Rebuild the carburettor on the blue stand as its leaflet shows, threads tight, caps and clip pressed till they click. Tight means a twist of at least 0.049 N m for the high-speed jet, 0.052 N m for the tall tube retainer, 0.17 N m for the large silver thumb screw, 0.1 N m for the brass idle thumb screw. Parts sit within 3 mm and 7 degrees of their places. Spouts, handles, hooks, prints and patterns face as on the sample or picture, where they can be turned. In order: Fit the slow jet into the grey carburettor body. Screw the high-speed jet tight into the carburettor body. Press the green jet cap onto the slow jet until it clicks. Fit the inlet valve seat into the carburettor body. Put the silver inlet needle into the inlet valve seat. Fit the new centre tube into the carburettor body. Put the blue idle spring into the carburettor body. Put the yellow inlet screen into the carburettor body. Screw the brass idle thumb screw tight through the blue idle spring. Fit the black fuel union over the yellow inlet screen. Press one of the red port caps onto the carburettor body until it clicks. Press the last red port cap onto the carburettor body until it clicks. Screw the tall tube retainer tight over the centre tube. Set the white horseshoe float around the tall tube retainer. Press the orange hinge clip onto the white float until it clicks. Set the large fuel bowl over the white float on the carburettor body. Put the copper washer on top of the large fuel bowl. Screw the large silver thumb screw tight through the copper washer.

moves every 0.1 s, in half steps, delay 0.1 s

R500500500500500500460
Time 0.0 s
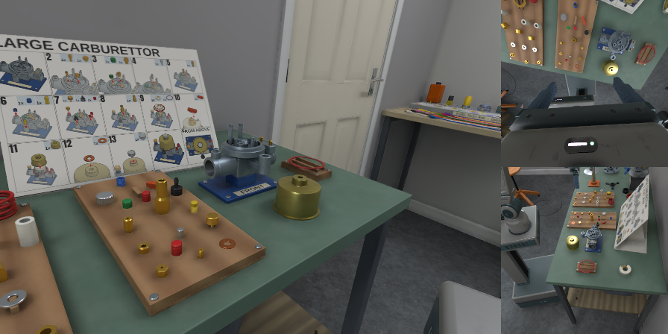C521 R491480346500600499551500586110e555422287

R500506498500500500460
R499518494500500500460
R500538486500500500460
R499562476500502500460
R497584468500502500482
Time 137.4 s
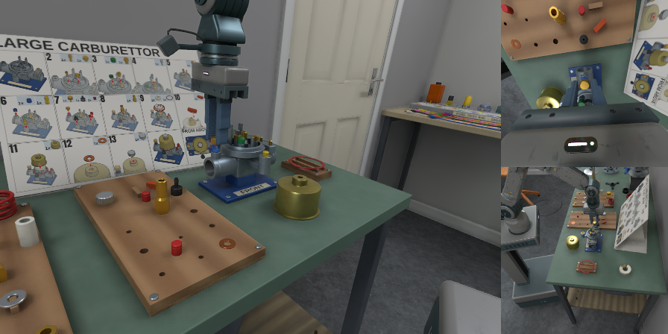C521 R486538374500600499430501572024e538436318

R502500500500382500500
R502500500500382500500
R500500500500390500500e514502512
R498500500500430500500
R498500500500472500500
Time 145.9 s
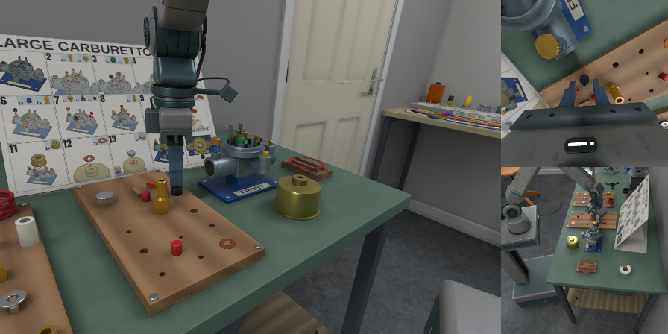C521 R471555363500600499528499404031e506448300

R500516502
R500508500
R500502500
R500500500500500500469
hold
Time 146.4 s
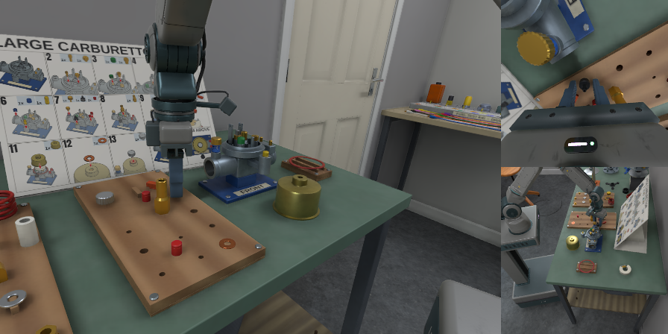C521 R471559363500600499528499404031e505450301

hold
hold
R500498500
R500490500
R502476500500498500500
R506452501500488500500
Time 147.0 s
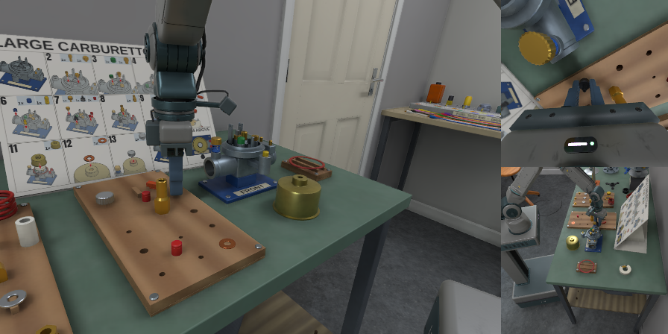C521 R470559363500600499528499404019e505449301

R512430502500476500500
R531414508500454500500
R550410511500436500500
R565424515500422500500
R569442516500416500500
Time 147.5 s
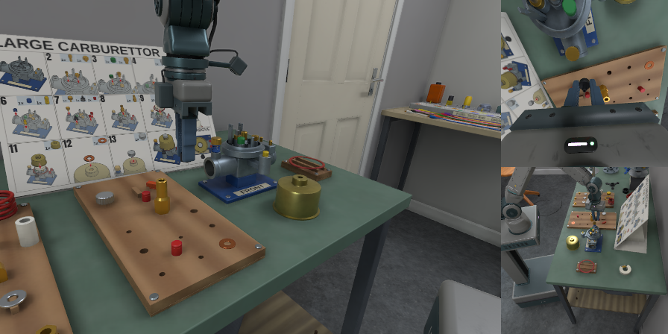C521 R478539365500600499561500421019e520437299

R571462518500414498500
R571474518500416498500
R571486516500420500500
R567494517500424500500
R565504515500432500500
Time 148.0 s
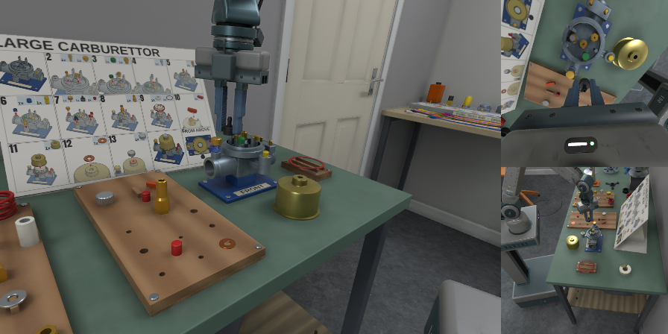C521 R496531369500600499598500482019e534431302

R559514514500442498500
R548522511500456498500
R536526509500466500500
R521524505500478500500
R510520503500488500500
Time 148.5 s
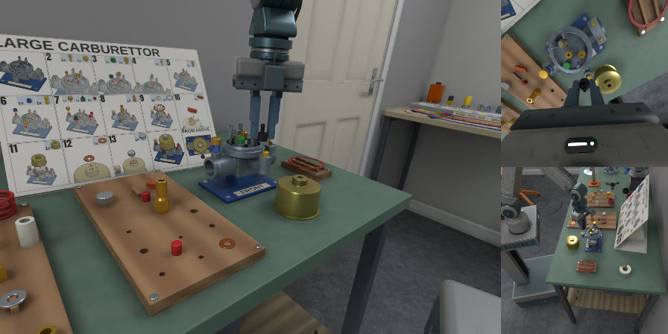C521 R508535372500600499597500522019e538430304

R504514499
R502508500500498500500
hold
hold
hold
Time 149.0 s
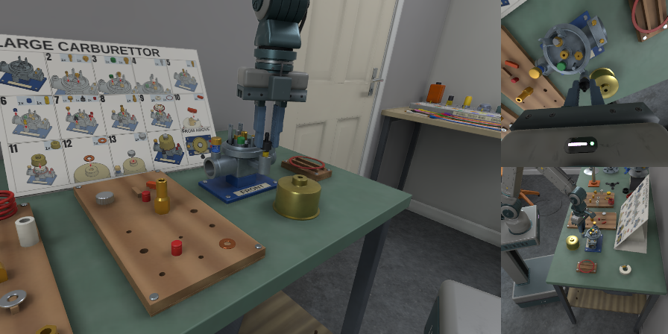C521 R509538373500600499596500528019e538431306

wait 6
R500502502
hold
R502506500
R502508500
R500512500
R500512500
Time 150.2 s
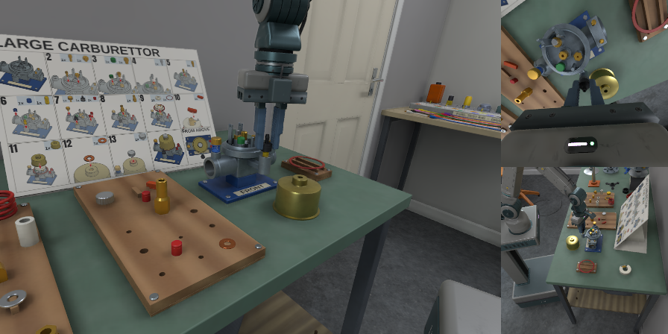C521 R509539373500600499596500528019e538431306

R500514498
R500516500
R498514500
R500512502
R500518502
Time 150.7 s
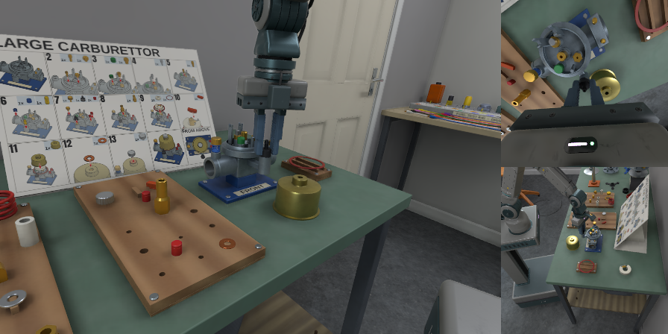C521 R509542373500600499596500528019e537432307

R500522502
R500526502
R500532502
R500536502
R500542502
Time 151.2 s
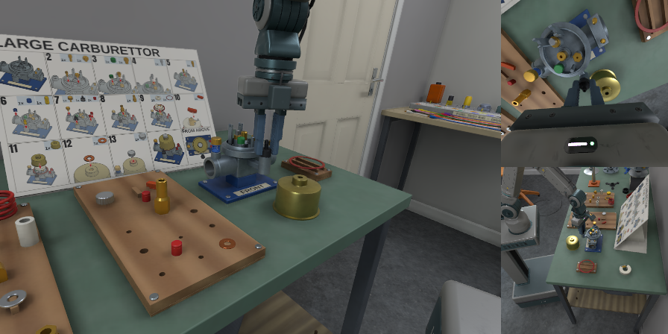C521 R509542373499600500596501528019e537432308

R498502502
hold
hold
hold
hold
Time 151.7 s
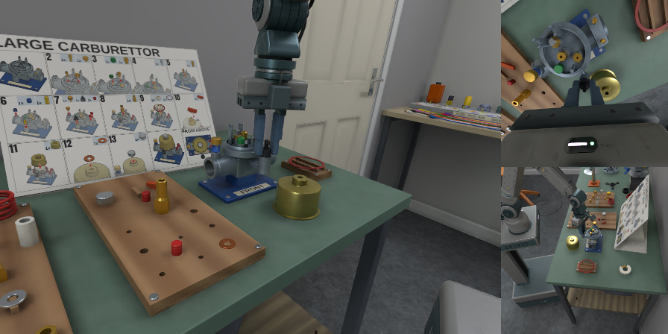C521 R509542373500600499596500528019e537432307

hold
R500500500
hold
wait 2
R500500500500500500510
R500500500500500500507
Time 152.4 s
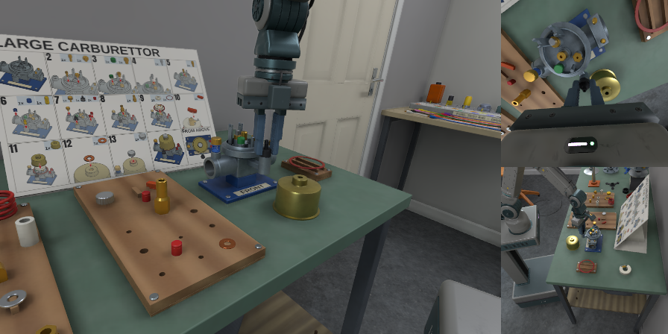C521 R509542373500600499596500528019e537432307

hold
hold
R500498500
R500488502
R500472500
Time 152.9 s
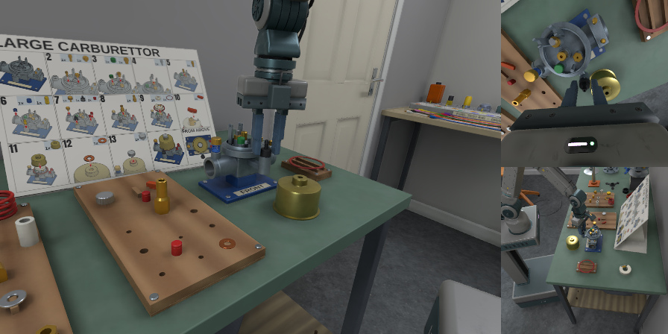C521 R509541373500600499596500528026e537432307

R497452494
R489444479
R471460454500496500500
R457488427500494500500
R447512411500492500500
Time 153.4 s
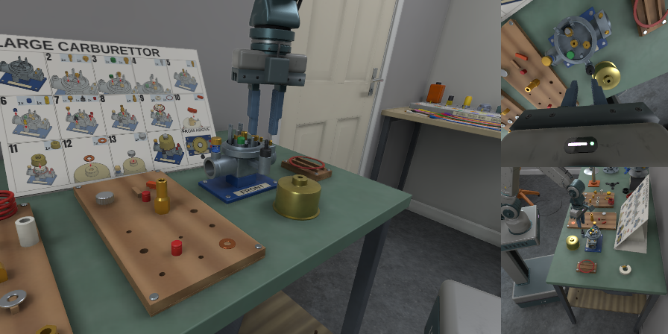C521 R506531366500600499596500530026e541428301

R444524405500490500500
R444534403498488500500
R444538405498490500500
R446544407500490500500
R449546412500490500500
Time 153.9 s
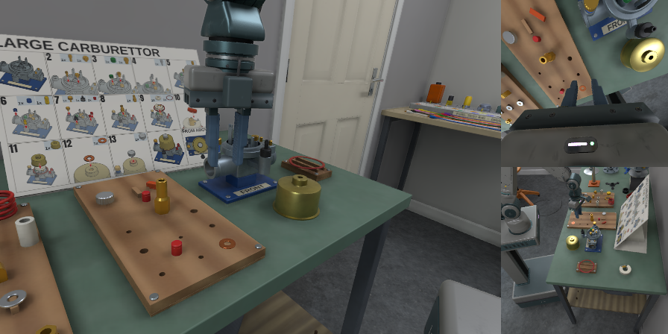C521 R492539342500600499593500538026e540426293

R455546422500492500500
R460544433500494500500
R470540448500496500500
R479534463498496500500
R487526478
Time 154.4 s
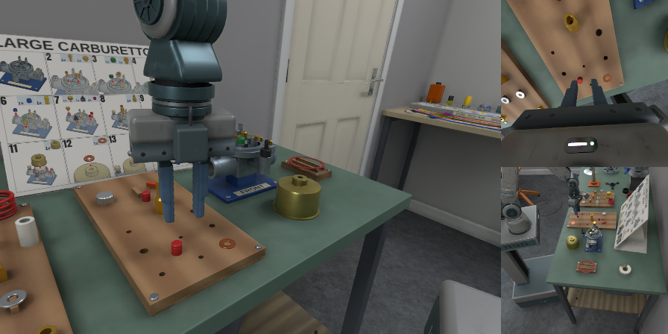C521 R482550325501600500590499543026e533428289

R492520489
R497512494
R498506498
hold
hold
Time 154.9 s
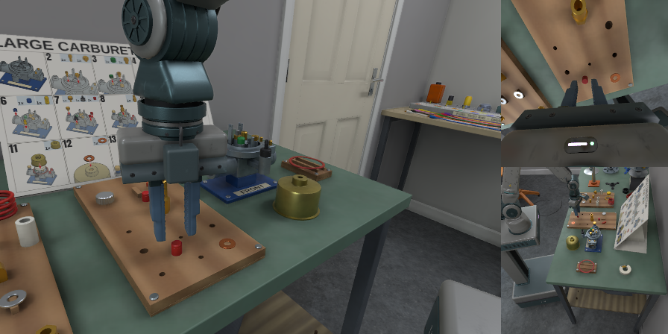C521 R481553322501600499590500544026e530430290

R500500500
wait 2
R502508500
R504516499
R504520499
R502518500
R500514502
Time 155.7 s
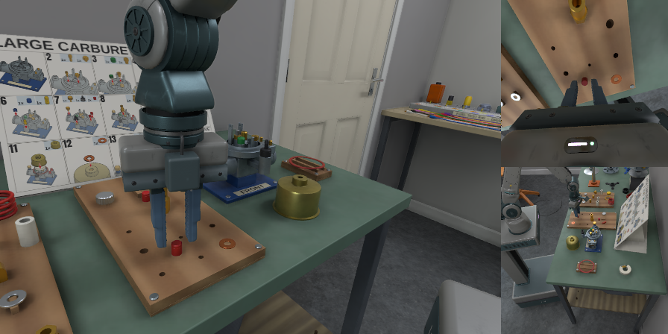C521 R481556322500600499590500544026e528431290

R500508502
R500504500
hold
R500500500500500500474
hold
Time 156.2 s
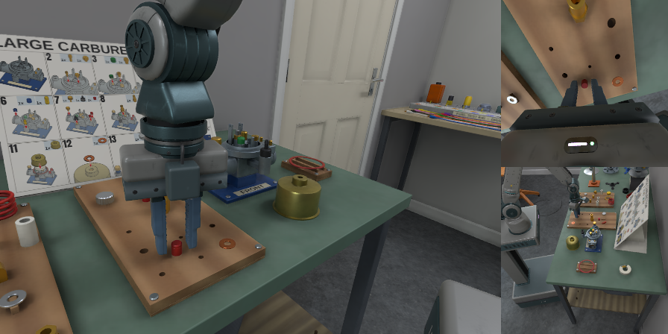C521 R481558322500600499590500544026e527431291

hold
hold
R502494500
R502484500
R506468511
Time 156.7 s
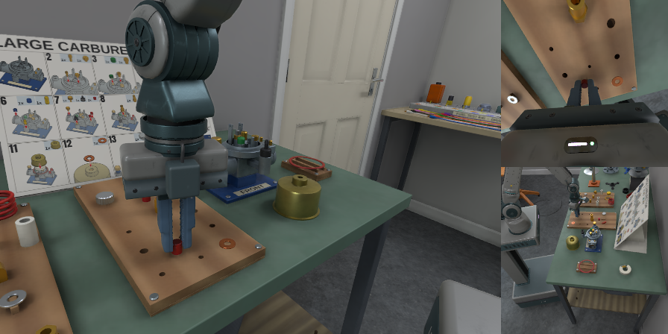C521 R481557322500600499590500544012e527431291

R510454531
R520444554
R527442573
R532446586
R534452594
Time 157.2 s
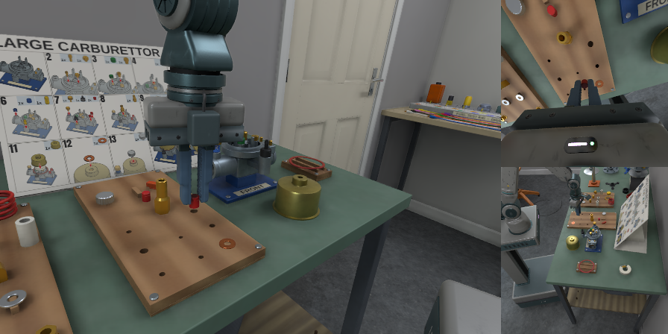C521 R485545334500600499590500544012e534428291

R534456596
R536460598
R536466598
R536470600
R536472600502500500500
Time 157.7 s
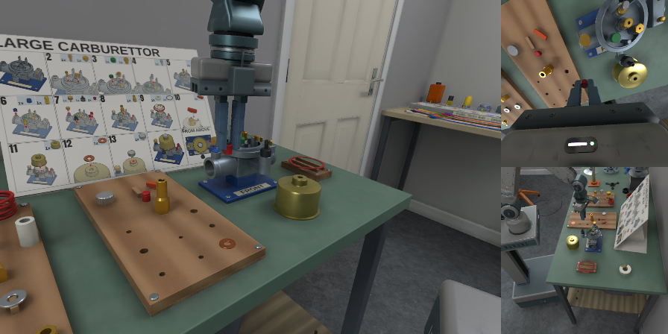C521 R494535359500600499590501544012e538429299

R539476602
R538482600
R536490600
R533500592
R530510581
